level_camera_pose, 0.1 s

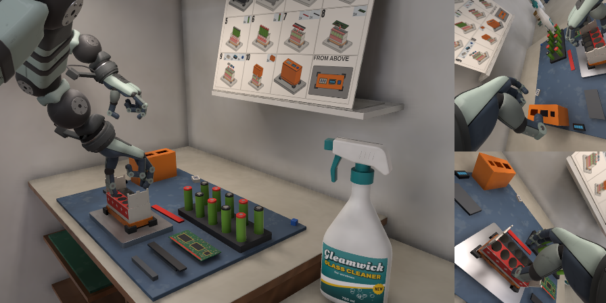R -206 286 739, 2 100 -1, 79 -1 62, 53, tips 13 6 105, 20 71 105, 5 71 106, -8 34 51. L -255 193 966, 0 100 0, -98 0 17, 31, tips 12 -9 91, 13 -70 92, 5 -37 62, -8 -34 55. Base. Camera 378, -1 28 96, 100 2 0
R449572435502600499579499562053t500500500i500500500m500500500r500500500 L436548491500600500402500517031t500500500i500500500m500500500r500500500 B500500500

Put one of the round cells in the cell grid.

R457566435502600499579499562037t500509500i500490500m500490500r500500504
